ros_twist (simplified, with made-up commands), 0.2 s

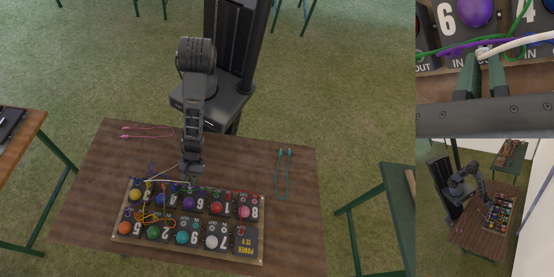R 432 194 91, 45 21 -87, 42 -91 0, 13. Base. Camera 745 443 1058, -46 -27 -84, -54 84 3

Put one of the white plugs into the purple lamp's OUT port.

twist: {linear: {x: 0.025, y: 0.012, z: -0.051}, angular: {x: 0.00, y: 0.00, z: 0.00}}
gripper: {position: 0.000}
cmd_vel: {linear: {x: 0.000, y: 0.000}, angular: {z: 0.00}}
